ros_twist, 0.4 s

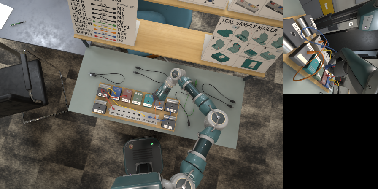R 509 -137 1014, 12 59 -80, -95 30 8, 0, tips 7 39 124, 16 57 126, 6 45 62, -10 43 56, -22 42 51. Base. Camera 338 -41 2155, 16 -1 -99, -12 -99 -1

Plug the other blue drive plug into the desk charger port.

twist: {linear: {x: -0.039, y: 0.067, z: -0.121}, angular: {x: 0.22, y: -0.07, z: -0.23}}
gripper: {position: 0.000}
thumb: {thumb_x: -0.004, thumb_y: -0.004, thumb_z: 0.004}
index: {index_x: 0.000, index_y: 0.000, index_z: 0.000}
middle: {middle_x: 0.000, middle_y: 0.000, middle_z: 0.000}
ring: {ring_x: 0.000, ring_y: 0.000, ring_z: 0.000}
little: {little_x: 0.000, little_y: 0.000, little_z: 0.000}
cmd_vel: {linear: {x: 0.000, y: 0.000}, angular: {z: 0.000}}
